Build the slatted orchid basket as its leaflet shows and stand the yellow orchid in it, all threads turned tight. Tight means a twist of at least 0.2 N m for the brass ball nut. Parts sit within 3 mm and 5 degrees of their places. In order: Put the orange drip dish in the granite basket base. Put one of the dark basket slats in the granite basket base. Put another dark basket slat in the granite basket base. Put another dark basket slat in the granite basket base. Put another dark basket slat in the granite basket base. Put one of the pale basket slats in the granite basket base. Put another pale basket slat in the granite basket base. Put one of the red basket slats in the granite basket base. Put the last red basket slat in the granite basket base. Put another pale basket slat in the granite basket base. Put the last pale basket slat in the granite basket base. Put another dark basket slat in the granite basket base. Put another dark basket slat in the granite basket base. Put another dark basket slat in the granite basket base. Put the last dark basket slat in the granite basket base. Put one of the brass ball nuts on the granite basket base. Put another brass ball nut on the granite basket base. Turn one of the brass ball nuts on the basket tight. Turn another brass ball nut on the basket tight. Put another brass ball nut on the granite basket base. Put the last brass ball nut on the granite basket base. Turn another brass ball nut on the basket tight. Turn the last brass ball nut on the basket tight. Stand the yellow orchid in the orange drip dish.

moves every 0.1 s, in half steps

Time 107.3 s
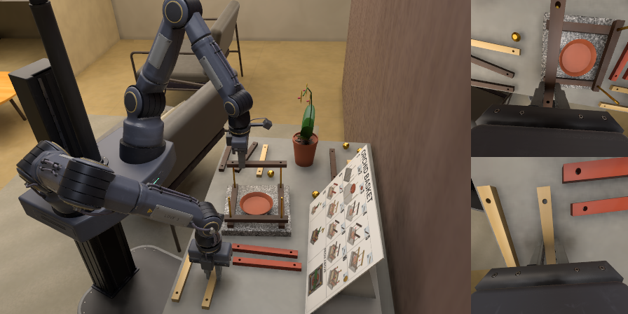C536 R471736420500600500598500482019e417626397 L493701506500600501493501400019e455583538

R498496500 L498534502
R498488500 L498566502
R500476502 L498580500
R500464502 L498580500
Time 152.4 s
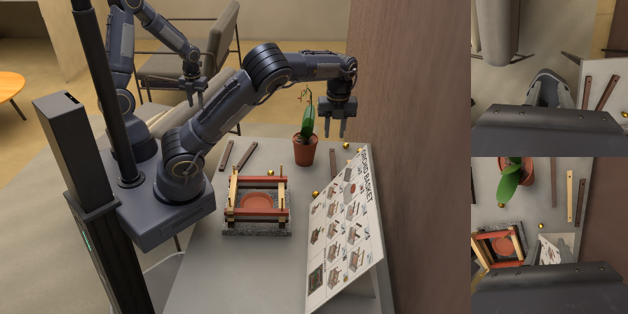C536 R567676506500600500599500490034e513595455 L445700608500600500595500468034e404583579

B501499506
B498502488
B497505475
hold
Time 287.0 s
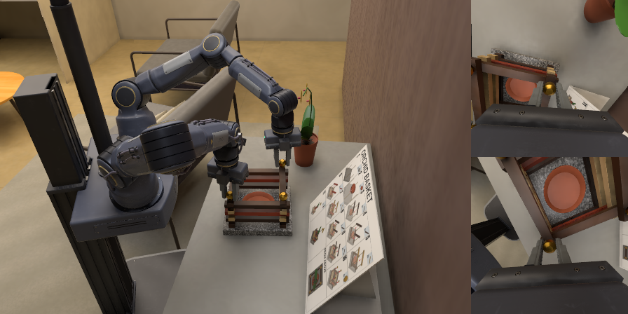C536 R484703467500600500588500452025e461608402 L526702505501600500600499498025e475623561

R498500501500602500500 L493500501498614501500
R498500501500600500500e492474519 L493500501498612501500e507520512
R498500501500600500500 L493500501500614500500
R498500501499600498500e490476520 L493500501500614500500
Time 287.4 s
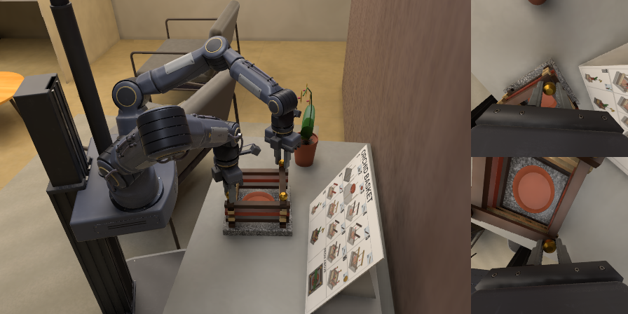C536 R484703467500600500533500406025e459602407 L526702505501600500568499426025e476627563

R498500501499600498500 L493500501501614502500
R498500501500598500500 L493500501501612502500e506520508
R498500501500600500500 L493500501501612502500
R498500501499600498500e492480519 L493500501501612502500
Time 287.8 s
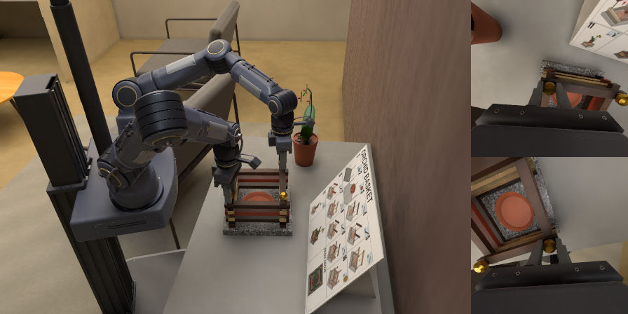C536 R484703467500600500460500408025e457597411 L526702504501600500493500400025e477630565

R498500501500600497500 L493500501501614502500
R498500501502600499500 L493500501501612502500e503520508
R497500502500598500510 L493500501501610502510
R498500504500588500509 L494500502501600502500
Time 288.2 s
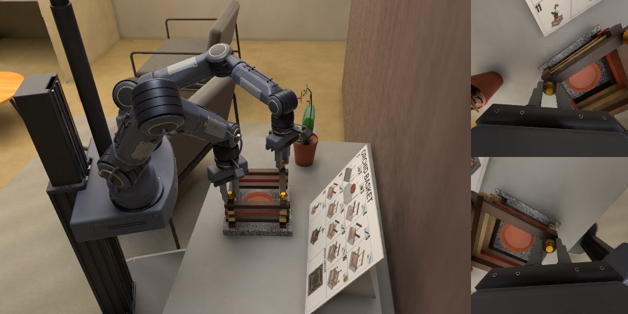C536 R484703467500600500409500458025e456593415 L526702504500600500424500435025e478634566

R500500503500568500500e495490509 L494500502500580500500
R500500503500514500500 L494500502500520500500
R497502500499458498500 L494500502501456502500
R496502501499422498500e504512482 L496502501500416500500e499492496
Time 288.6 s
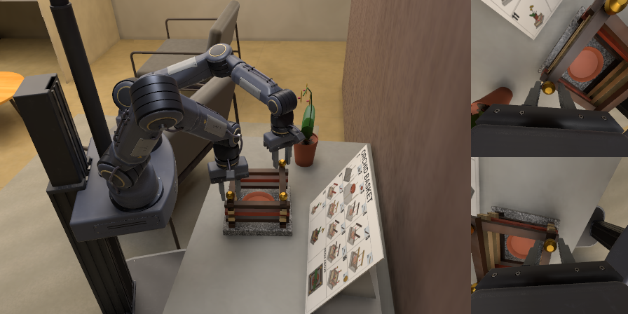C536 R484702467500600500404500472034e455593416 L526702505500600500414500449035e478633566

R497502502500406500500 L498502501500398500500
R498502501500400500500 L498502501500392500500
R498502501500398500500e504518479 L498500501500390500500e496486495
R496502501500398500500 L497500502500388500500
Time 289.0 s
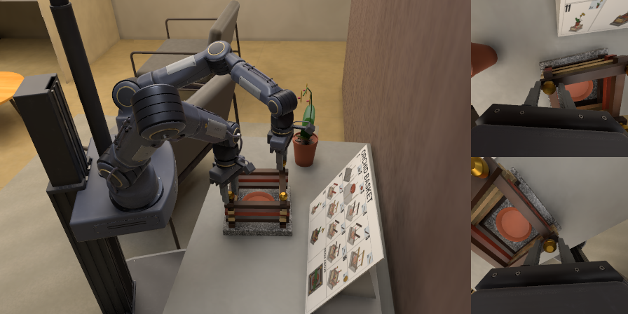C536 R484702467501600500446500416034e457596412 L526702505500600500473500404035e477631565

R498502501498400501500e508522478 L498500501498388501500
R498502501499402498500 L498500501499392498500
R498502501500398500500e508524478 L498500501500390500500e496486495
R497500502500400500500 L496500501500390500500
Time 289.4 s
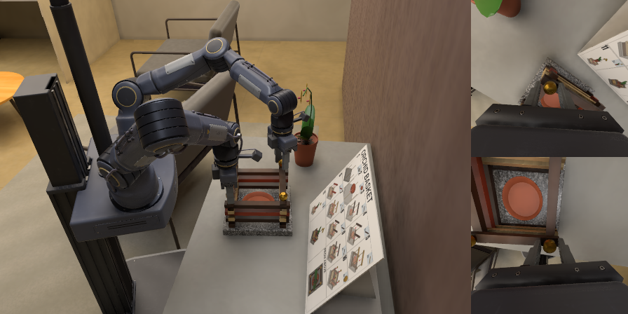C536 R484703467500600500518500402034e458601407 L526702505500600500552500415035e476628564

R498502501499402498500e508524481 L498502501500390500500
R498502501499400498500 L498502501500390500500
R497502500498398501500e508528481 L498500501499390498500e494484492
R498502501498402501500 L497500502499392498500
